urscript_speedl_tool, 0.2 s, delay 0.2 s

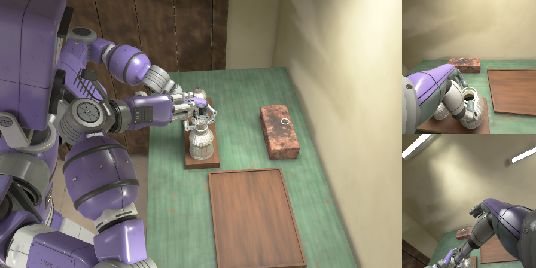R -87 569 658, 14 49 86, 99 -4 -14, 96, tips 15 -12 123, 21 106 124, 4 106 125, -13 107 122. L -7 918 901, 21 88 -43, -90 0 -44, 24, tips 16 -20 107, 17 -73 108, 6 -44 67, -10 -41 60. Base. Camera 1060, -1 72 69, 100 1 0

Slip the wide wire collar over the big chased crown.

speedl(in_tool([0.000, 0.000, 0.000, 0.00, 0.00, 0.00]), a=5) # right
rq_move(0) # right
set_thumb([0.000, 0.000, 0.000]) # right
set_index([0.000, 0.000, 0.000]) # right
set_middle([0.000, 0.000, 0.000]) # right
set_ring([0.000, 0.000, 0.000]) # right
speedl(in_tool([-0.016, 0.000, 0.030, 0.00, 0.00, 0.00]), a=5) # left
rq_move(232) # left
set_thumb([0.000, 0.000, 0.000]) # left
set_index([0.000, 0.000, 0.000]) # left
set_middle([0.000, 0.000, 0.000]) # left
set_ring([0.000, 0.000, 0.000]) # left
set_base([0.000, 0.000, 0.00])
